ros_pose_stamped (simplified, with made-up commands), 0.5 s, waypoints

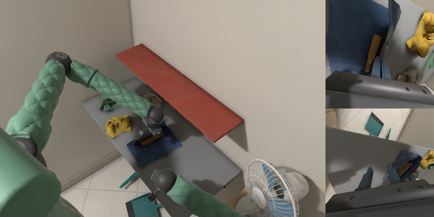R 527 123 116, 23 43 -87, -54 81 25, 40. L 639 416 72, -1 29 -96, -5 95 29, 2. Base. Camera 208 -330 1164, 39 57 -72, 82 -57 0
right_pose: {position: {x: 0.5269, y: 0.1233, z: 0.1157}, orientation: {x: -0.253, y: 0.934, z: 0.181, w: 0.174}}
right_gripper: {position: 0.0400}
left_pose: {position: {x: 0.6390, y: 0.4161, z: 0.0718}, orientation: {x: 0.027, y: -0.988, z: -0.149, w: 0.001}}
left_gripper: {position: 0.0018}
base: {forward: 0.0000, left: 0.0000, turn_left: 0.000}

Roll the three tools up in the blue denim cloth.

right_pose: {position: {x: 0.5271, y: 0.1231, z: 0.1156}, orientation: {x: -0.253, y: 0.934, z: 0.181, w: 0.174}}
left_pose: {position: {x: 0.6403, y: 0.3953, z: 0.0522}, orientation: {x: 0.026, y: -0.956, z: -0.292, w: 0.006}}
left_gripper: {position: 0.0004}
base: {forward: 0.0000, left: -0.0002, turn_left: 0.000}
